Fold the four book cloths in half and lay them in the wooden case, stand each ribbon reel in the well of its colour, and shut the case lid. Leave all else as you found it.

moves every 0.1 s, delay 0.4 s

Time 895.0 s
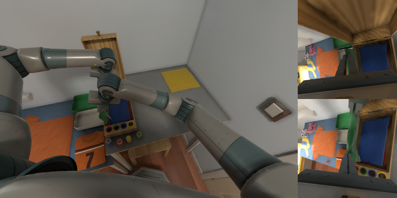C552 R428632333452587513586544524003e539604315 L415632378452587514587544524009e375555331 E510552

R505510500 L505509500
R509509501 L509509502
R514509502 L514508503
R519508503500500499500 L519508504500500499500
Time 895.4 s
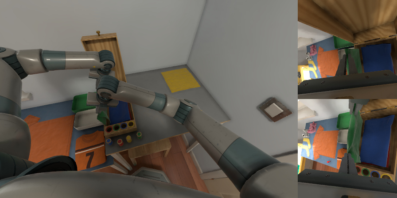C552 R426634332451586513586545524003e538605314 L413634378451586513586545524009e374555330 E510552

R523509504 L523508505
R524509504 L524509505501500498500
R524510505500500499500 L524509505
R523510504501500498500e520501501 L523510505501500498500
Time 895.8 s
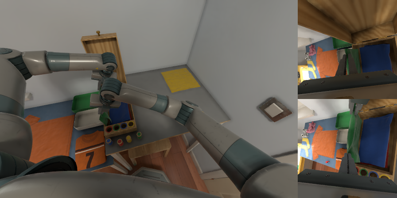C552 R428637333451586513586545524003e540607313 L416637379451586513586545524009e376557331 E510552

R523511505 L523511505501500498500
R523512504501500498500 L523512505501500498500
R523513505500500498500 L523513505501501498500
R523513504500499497500 L523512505501501498500
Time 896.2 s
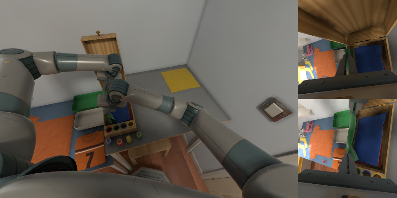C552 R435640335452587513586544524003e546609313 L422640380452587514587544525009e380559334 E510552

R522513505 L522512505501500497500
R522513504501500497500 L522512504
R521513504 L521513504501500497500
R521513504501500498500 L521513504
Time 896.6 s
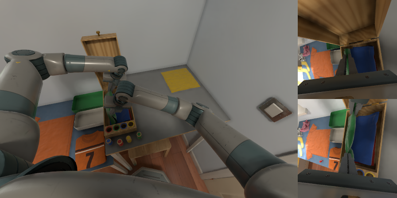C552 R442644337454588514587542524003e552610313 L429645383454588514587542525009e386562337 E510552

R520512504500500498500 L520512504501500498500
R519511503500500498500 L519511504501500498500
R518511503500500498500 L518511503501500498500
R516511502501500498500 L516510503501500498500
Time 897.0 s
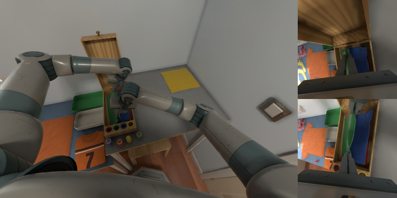C552 R448649339456589514589540524003e557611312 L436649384457589515589539525009e391565340 E510552

R516510503501500498500 L516510503501500498500
R515510502501500498500 L515509503501500498500
R514509502 L514509503501500498500
R513509502500500498500 L513508503
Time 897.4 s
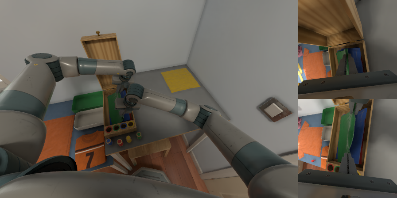C552 R454653340458590514589538525003e562612311 L441653386458590515589537525009e395567341 E510552

R512508502 L512508502501501498500
L508505501
R505503499
hold
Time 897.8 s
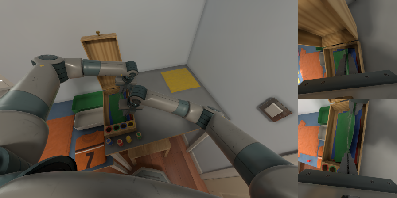C552 R458656341460590515590536525003e565613310 L446656387460590516590535526009e398570342 E510552

hold
hold
R501499499501500500518 L501499499500499500512
hold
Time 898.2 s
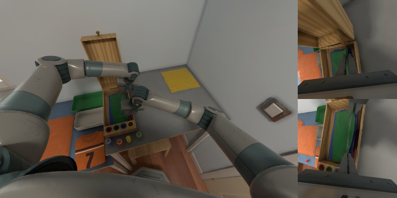C552 R461658342461591515590535525003e567614310 L448658388462591517591534525009e400571343 E510552

R502499499 L502499499
hold
hold
R501498499 L502498499
R502497499 L502497499
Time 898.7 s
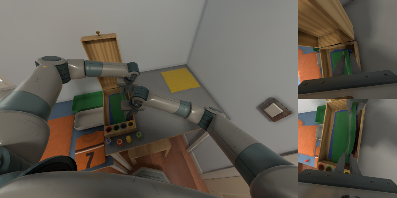C552 R461658342461591515590535525021e567614310 L448658388462591516591533526021e400571343 E510552

R503495499 L503495499
R504493500 L504492500
R505490500 L505489500
R507487501 L507487500
R509485501 L508485500
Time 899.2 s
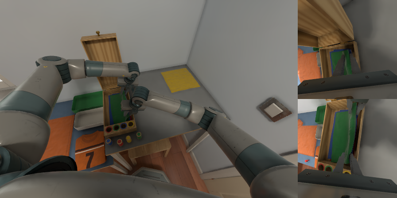C552 R461658342461591516590534525021e568614310 L448658388462591516591533526021e401571343 E510552

R511484502501500499500 L510484501501501500500
R512484502502500498500 L512483502502501499500
R512483502503501498504e507488508 L513483502503501498504
R511484502504501497500 L512483502504501497500
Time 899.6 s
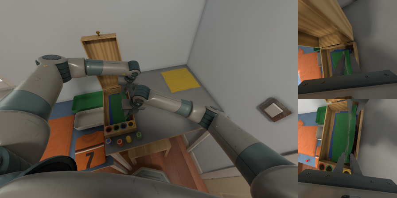C552 R462656342461591516590534525021e569613310 L450656388462591516591533526021e401570343 E510552

R511484502504501497503 L511484503504501497503
R510484503505501496500 L509484503505501496500
R509484504505501495500 L509484504505501495500
R509485504506501494500 L508485504506501494500
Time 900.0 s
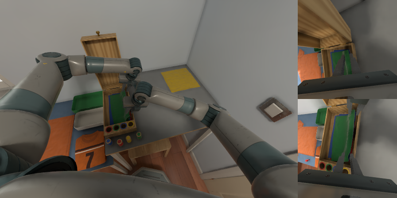C552 R465651343462591517591533525025e571610312 L453651389463591518591532525025e402568344 E510552

R507486504506501494500 L508485503506501494500
R505489502504501495500 L505489502
R503494501502501497503 L503493500503500497503
R502497500 L502497500
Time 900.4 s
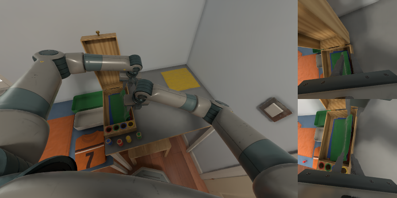C552 R468646345466591522592528526028e572606314 L456646390467592523593527526028e401566344 E510552

hold
hold
hold
hold
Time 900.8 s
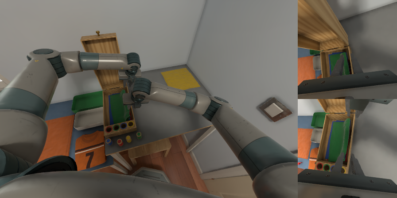C552 R470643346471592527594522526030e570603317 L457643392472592528594521527030e399564343 E510552

hold
Re498507496
Re493520489
Re487532481
Re481539475
Re477540473
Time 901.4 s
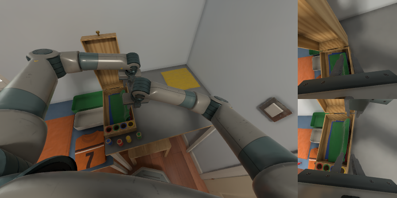C552 R470643346472592527594521526031e570603317 L457643392472592528594520527031e398564343 E510552

R501499498501500500500e474539471
Re473537471
Re470534470
Re472528474
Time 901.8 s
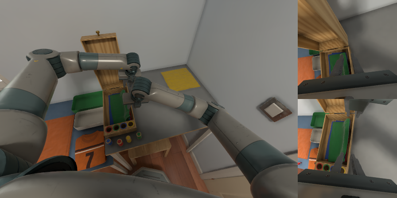C552 R470643346472592527594521526031e567610312 L457643392472592528594520527031e398564343 E510552

hold
hold
hold
hold
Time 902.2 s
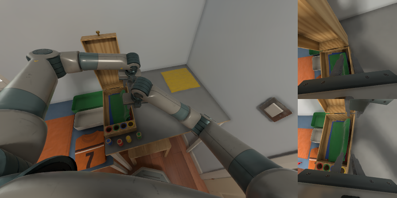C552 R470642346471592527594521526031e559622303 L457643392472592528594520527031e398564343 E510552

R501499499500500500500
B503497493
B510490478
B519482460
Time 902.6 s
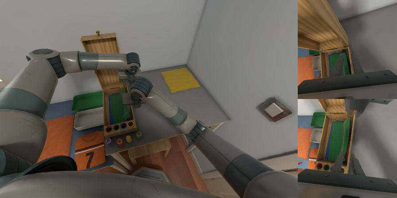C552 R470642346472592527594521526031e554627299 L458643392472592528594520527031e398564343 E510552

B525475445
B530470435
B531467430
B531469432
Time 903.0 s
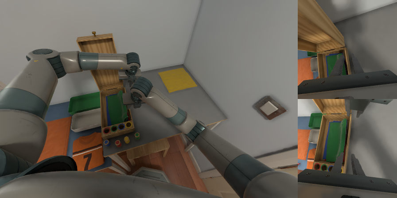C552 R471642347472592527594520526031e555627300 L459642393473592528594519527031e398564343 E510552

L497496495500500500500 B526473440
B520479453
B513487470
hold
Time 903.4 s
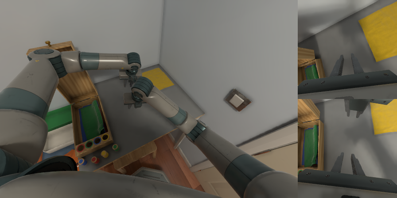C552 R471643346472592527594521526031e550627298 L458643391472592528594520527031e394564338 E510552

hold
hold
L499500499
hold
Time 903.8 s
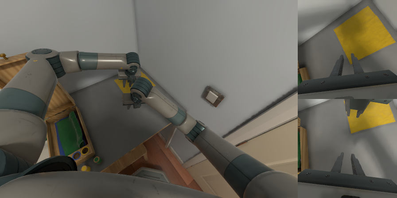C552 R469642345471592527594522526031e552627298 L457642391472592528594521527031e396564343 E510552

hold
hold
hold
R499499498
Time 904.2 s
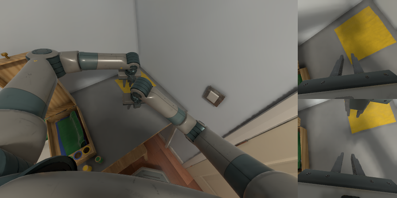C552 R470642346472592527594521526031e555627299 L458642392473592528594520527031e399564344 E510552

hold
hold
hold
R503499505501499500500 L501499505501499500500
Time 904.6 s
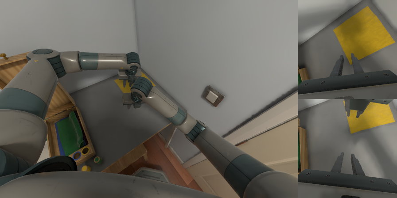C552 R470642346472592527594521526031e554627299 L457643392472592528594520527031e398564343 E510552

R503499512501498499503 L500499511501498499503
R504499519501497498500 L498499517501497498500
R505500523502496498500 L498500521502496498505
R506501526502495498500 L498500524502495498500
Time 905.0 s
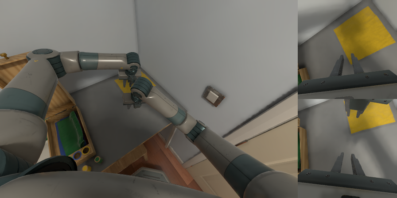C552 R470643346472592527594521526031e554627299 L458643392472592528594520527031e398564343 E510552

R507501529502495498504 L498501526503495498507
R508501531503494498500 L498501528503495498500
R507503532503494498503 L497502529503495497503
R507504534503494497500 L498503530503494497500
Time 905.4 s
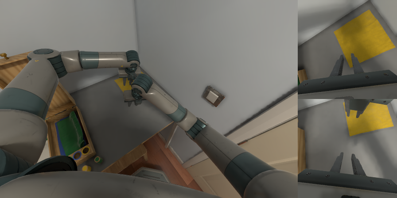C552 R471643352473592527594519530034e555625301 L457643397473592528594518530034e399564344 E510552

R507505535503494497503 L498503531503494497503
R507505536503494497500 L498505531503494497500
R507506536503494498503 L497506532503494497503
R507507535503494498500 L497507531503494497500
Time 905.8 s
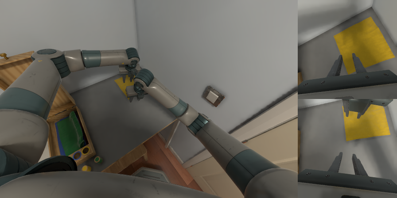C552 R473644362473592528592516536041e557621305 L456644406474592529592515536041e401565344 E510552

R507508535503495498503 L498508531503494497503
R507509534503495497500 L498509530503494498500
R507509534503495497503 L498509529503495498503
R506510532503495497500 L498510528503495498500
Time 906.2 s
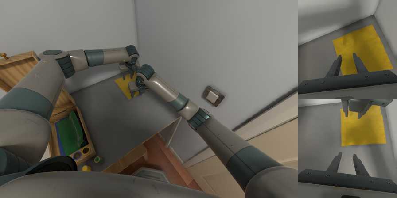C552 R475646373474592528590512542047e557616309 L455646416475592529590511542047e405566345 E510552

R506511531503495498503 L498510527503495497503
R505511529503495498500 L499510525503496497500
R505512527503495498500 L498510524503496498500
R504511525502496498500 L498511521502496498500
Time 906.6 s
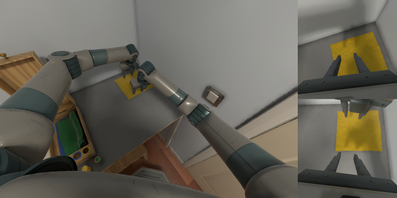C552 R477649384475592529587508548053e556612312 L454649426475592530587508548053e411568347 E510552

R504513523502496498500 L498513520502496498500
R504514521 L499514518502497498500
R503516519502497498500 L499515516502497499500
R503516516 L500516514502498499500
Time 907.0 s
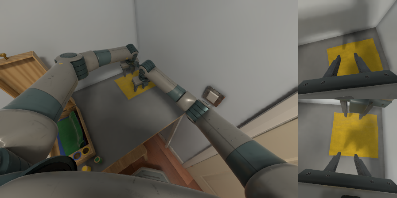C552 R478653394476592530585505553056e554608314 L453653434477592531585504552056e417571348 E510552

R502516514502498499500 L499516511502498499500
R503515512502498499500 L500515509501498499500
R502514509 L500513508501498499500
R502509506 L500508505
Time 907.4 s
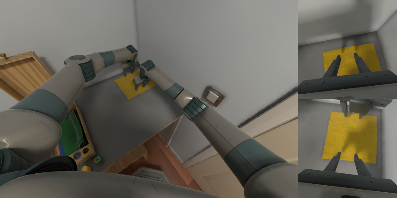C552 R479658401477592530583503556056e551605316 L452658441477592531583502556056e424574348 E510552

hold
hold
hold
hold
